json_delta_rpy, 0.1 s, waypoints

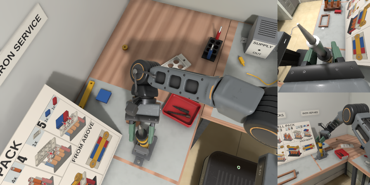R 574 11 174, -19 86 -47, 98 21 -1, 43. Camera 480 141 828, 21 -36 -91, -94 -34 -8

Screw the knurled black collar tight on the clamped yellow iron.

{"arm": {"position": {"x": -1.7, "y": 1.1, "z": 1.0}, "rotation": {"roll": 0.4, "pitch": 0.0, "yaw": 6.4}}}
